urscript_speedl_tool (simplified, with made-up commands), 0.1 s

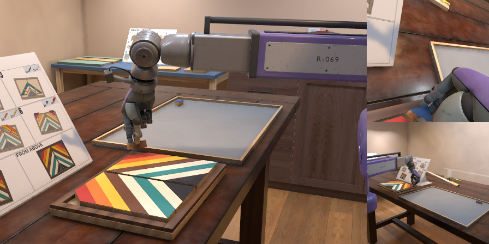R -114 330 1021, 11 96 -26, -38 28 88, 12, tips 15 33 122, 24 61 123, 5 60 123, -8 29 64, -17 31 56. Base. Camera 392, 0 27 96, 100 -1 0

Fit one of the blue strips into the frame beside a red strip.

speedl(in_tool([-0.003, 0.009, 0.038, 0.00, 0.00, 0.00]), a=5)
rq_move(255)
set_thumb([0.000, 0.000, 0.000])
set_index([0.000, 0.000, 0.000])
set_middle([0.000, 0.000, 0.000])
set_ring([0.000, 0.000, 0.000])
set_little([0.000, 0.000, 0.000])
set_base([0.000, 0.000, 0.00])
